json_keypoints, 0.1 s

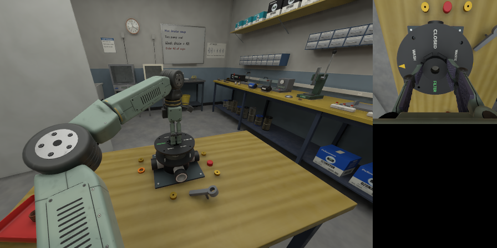R 711 -229 168, 0 0 -100, -98 19 0, 52. Base. Camera 238 -43 468, 80 -42 -43, -46 -89 0
{"arm": {"points": [710.4, -228.4, 287.8, 745.9, -235.4, 167.8, 675.1, -221.7, 167.7]}, "base": [0.0, 0.0, 0.000]}

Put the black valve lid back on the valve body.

{"arm": {"points": [709.6, -228.1, 266.1, 740.5, -234.4, 146.1, 678.6, -222.3, 146.1]}, "base": [0.0, 0.2, 0.000]}
